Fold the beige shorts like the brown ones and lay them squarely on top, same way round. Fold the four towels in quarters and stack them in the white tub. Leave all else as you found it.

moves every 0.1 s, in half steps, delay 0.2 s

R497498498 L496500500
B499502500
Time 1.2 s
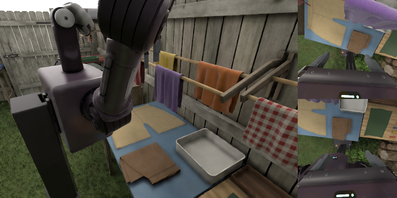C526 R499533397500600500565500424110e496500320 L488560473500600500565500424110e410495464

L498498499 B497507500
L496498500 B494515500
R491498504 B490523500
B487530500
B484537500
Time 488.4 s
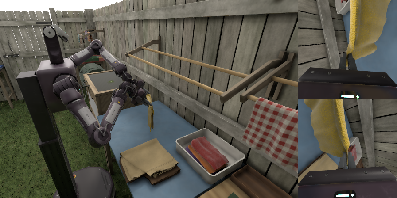C526 R505635490575566505566425505005e437634409 L502635538575566506434575496005e400549574

R516532500501508503500e502506513 L527534502499508502500
R518532501501506503500 L525532501500508504500e517540494
R518530501500506504500 L526528499500508504500e517550499
R516524500500508504500 L525524501501506503500
R509514501 L514514504
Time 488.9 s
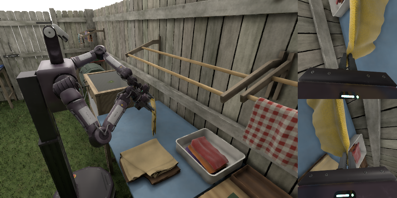C526 R510645490573569500569427500005e437635411 L510645538573569500431573500005e404561574

R502502501
L496498500
hold
hold
hold
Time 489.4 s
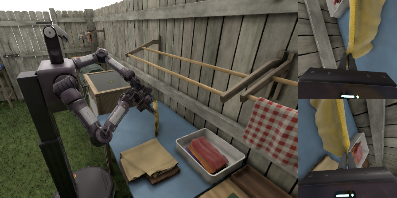C526 R512648490572570498570428498005e438635412 L514648538572569498431572502005e406563573

hold
hold
hold
hold
hold
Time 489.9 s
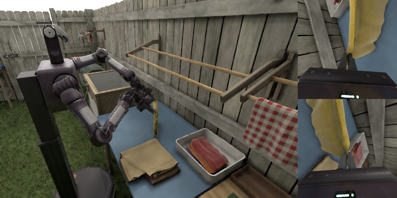C526 R512648490572570498570428499005e438635412 L514648538572569498431572502005e406563573

hold
hold
hold
hold
hold
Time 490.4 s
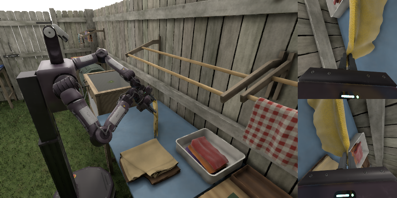C526 R512648490572570498570428499005e438635412 L514648538572569498431572502005e406563573

hold
hold
hold
hold
hold
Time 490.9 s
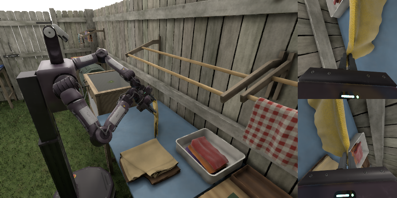C526 R512648490572570498570428499005e438635412 L514648538572569499431572502005e406563573

hold
hold
hold
hold
hold
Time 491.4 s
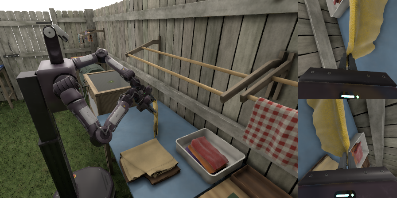C526 R512648490572570498570428499005e438635412 L514648538572569499431572502005e406563573

hold
hold
hold
hold
hold
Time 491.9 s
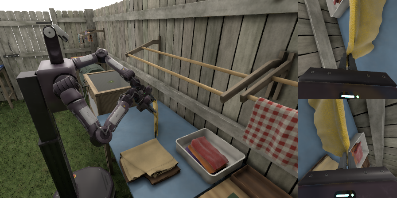C526 R512648490572570498570428499005e438635412 L514648538572569499431572502005e406563573

hold
hold
hold
R493508500 L492508502499502502500
R487516499501500503500 L487516502
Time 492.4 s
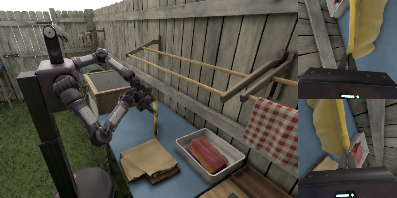C526 R512648490572570498570428499005e438635412 L514648538572569499431572502005e406563573

R484520500 L482520503501500503500
R481518500 L480518502
R475518499501502503500 L476518502501500503500
R470516499500500504500 L471516502500500504500
R467516501500500504500 L466516503500500504500
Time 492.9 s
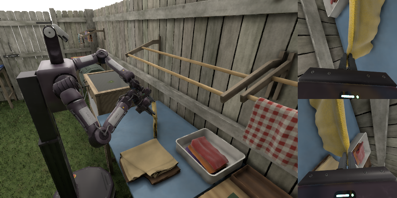C526 R509653489571571498571429498005e436635410 L510653539571571498429571502005e405565575

R461514503 L460516504
R458514501500500504500 L457514505500500504500
R458514501 L459514503e486514524
R458516501500502504500 L459516503500500504500e486516524
R460516502500502504500 L459518503
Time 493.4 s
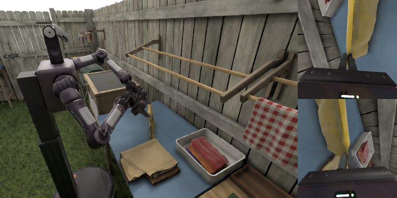C526 R500657489568573499573432498005e436633406 L501657539568573498427568502005e402566580

R460518502500500504500 L461518503501500503500
R462520501501500503500 L461520503501500505500
R463520499501500503500 L464520502
R463522499500500504500 L464524502501500503500
R462524501500500504500 L463526504501500503500
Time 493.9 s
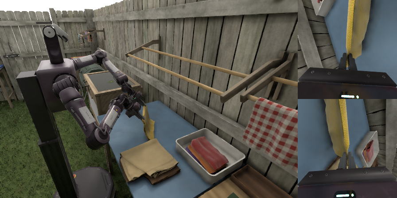C526 R489663489566575498575434498005e437630403 L491663540566575498425566502005e399567584

R464524502501500503500 L465524505500500504500
R477514500501500503500 L477514503e495514509
Le496514507
hold
L497498501
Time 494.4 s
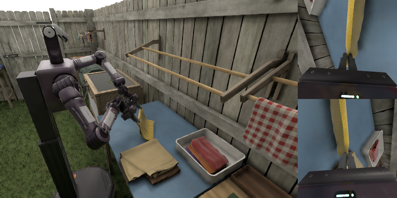C526 R482668489564577499577436498005e437630401 L484668540564577498423564502005e397570587

hold
hold
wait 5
R485516502 L486516501501500498500
R473534503499500497500 L472534500e494530510
R468540502 L467542501e485544517
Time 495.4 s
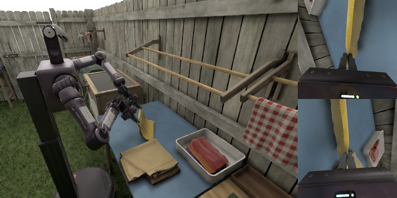C526 R482669489564577499577436498005e438629401 L483669540564577498423564502005e396571588

R467538504 L468540502499500497500
R464538502500500500500 L468538502e486536515
R467534501 L468534502e481540517
R467534501501500498500 L468534499e483538513
R464534502 L468534502499500497500e480536514
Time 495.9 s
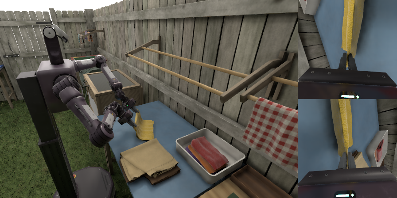C526 R474680490566576498575434498005e445623403 L475680540565576498424566502005e392582592

R467532501 L468532502e478536513
R467532501500500500500 L467530501e482528510
R465532500499500497500 L467530501501500498500e480532509
R465530500 L467530501500500496500e475536511
R465528500499500497500 L467528501e469538514
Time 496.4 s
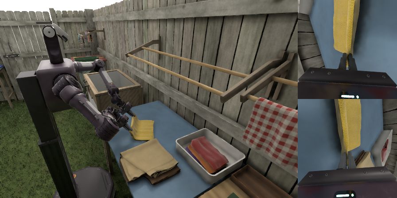C526 R466689490567574499574433498005e452620410 L467689541567575498425567502005e387591595

R463526499 L467526501499502497500e471536510
R467522497499500497500 L468524502500500496500e469536509
R470520499 L471520502e470532508
R473518498 L473516503501500498500e474526505
R474514496501502498500 L476512502e478518506
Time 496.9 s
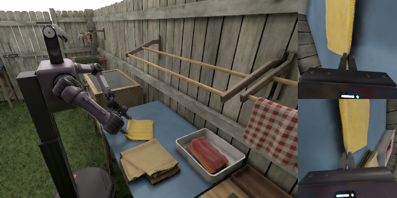C526 R457696490569572499572431498005e456619419 L459697541569572498428569502005e378601598

R478512498 L478512501499500497500e482516503
R479510499498500499500 L480512502e482516503
R480508498498500499500 L480508502501500498500e485514502
R481506496 L483504501e485512502
L490502501
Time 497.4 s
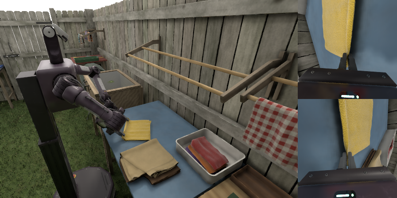C526 R451700490570572498572430498005e456621424 L453700541570571498429570502005e372605600

hold
hold
hold
R497496498499500497512 L497494501501500498512
R497492498499500497529 L497490501501500498529
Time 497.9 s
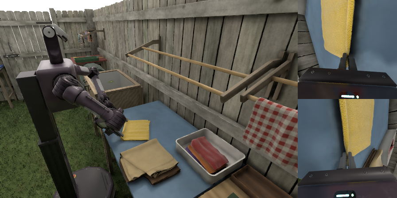C526 R450701490570571498571430498005e456621425 L451701541570571498429570502005e371606600

R496490500500500500500 L496490502
R494490499500500500524 L496492500
R492492498500500500500 L492492498
R491494499 L491494499
R488494500 L489494498
